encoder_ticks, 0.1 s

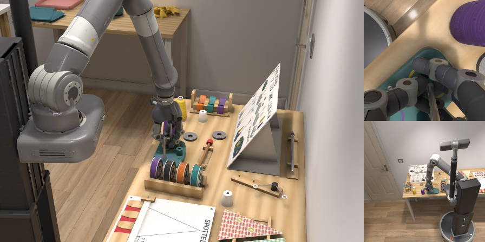R joints -60 45 -11 119 25 17 -15, 357 353 41, 4 3 -100, 82 56 5, 7, tips 0 -8 173, 30 -8 172, 0 22 179, -30 -4 171. Torso joints 900. Base. Camera 416 -1146 1010, 0 86 -51, 100 1 1
1366,2563,1924,3406,2333,2242,1881,7,0,-8,173,30,-8,172,0,22,179,-30,-4,171,900,0,0,2048

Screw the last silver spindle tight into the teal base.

1291,2578,1844,3397,2427,2274,2067,0,0,11,163,30,-8,172,0,-2,170,-30,-5,171,900,0,0,2048
